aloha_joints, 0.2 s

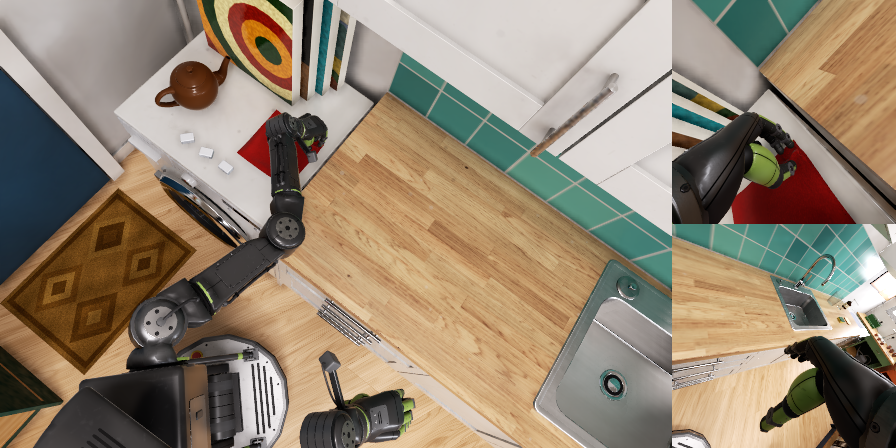R joints 121 15 -88 105 -95 92 -90, 425 30 1199, 0 0 -100, 100 0 0, 96, tips 15 -12 123, 21 106 124, 4 106 125, -13 107 122, -28 104 102. L joints 69 30 95 57 -39 -64 -64, 418 733 891, 1 1 -100, -84 -54 -2, 18, tips 16 -31 124, 26 -63 127, 4 -64 126, -10 -40 65, -22 -39 58. Torso joints 457. Camera 279 129 2083, 14 28 -95, 98 -14 10
[1.213, 0.518, 1.662, 0.987, -0.673, -1.124, -1.125, 0.19, 0.016, -0.031, 0.124, 0.026, -0.063, 0.127, 0.004, -0.064, 0.126, -0.010, -0.040, 0.065, -0.022, -0.039, 0.058, 2.113, 0.259, -1.537, 1.833, -1.666, 1.603, -1.570, 1.00, 0.015, -0.012, 0.123, 0.021, 0.106, 0.124, 0.004, 0.106, 0.125, -0.013, 0.107, 0.122, -0.028, 0.104, 0.102, 0.457]

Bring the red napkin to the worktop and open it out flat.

[1.208, 0.496, 1.663, 1.006, -0.685, -1.082, -1.073, 0.28, 0.016, -0.026, 0.123, 0.024, -0.067, 0.126, 0.005, -0.068, 0.126, -0.010, -0.040, 0.065, -0.021, -0.039, 0.059, 2.113, 0.259, -1.537, 1.833, -1.666, 1.603, -1.570, 1.00, 0.015, -0.012, 0.123, 0.021, 0.106, 0.124, 0.004, 0.106, 0.125, -0.013, 0.107, 0.122, -0.028, 0.104, 0.102, 0.457]
